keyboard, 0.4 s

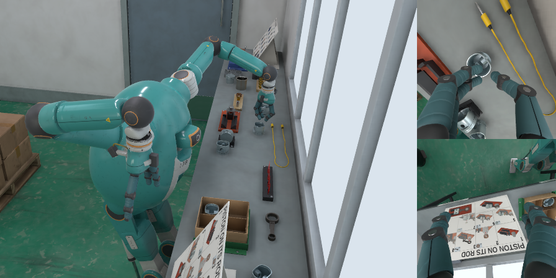R -136 646 843, 0 100 0, 29 0 96, 126, tips 0 -75 146, 12 74 147, -12 74 147. L 315 886 1827, 1 99 10, 73 6 -68, 14, tips 0 16 146, 12 -15 147, -12 -15 147. Base. Camera 982, 2 49 87, 100 -5 0

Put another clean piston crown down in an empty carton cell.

L> d3 f25 s3 q1 z4 thumb 0 2 0 index 0 -2 0 middle 0 -2 0
